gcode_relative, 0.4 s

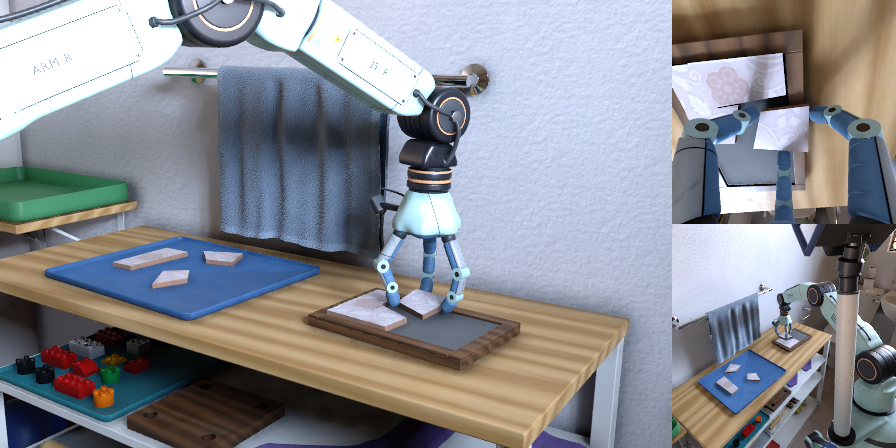R 620 23 33, -3 1 -100, 96 -26 -3, 66, tips 0 -41 147, 35 20 146, -36 21 147. Base. Camera -7 -793 369, 50 84 -22, 86 -51 1

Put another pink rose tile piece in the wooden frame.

G91 G1 X-6.1 Y-0.2 Z2.3 A0.8 B3.5 C0.0 S66.3
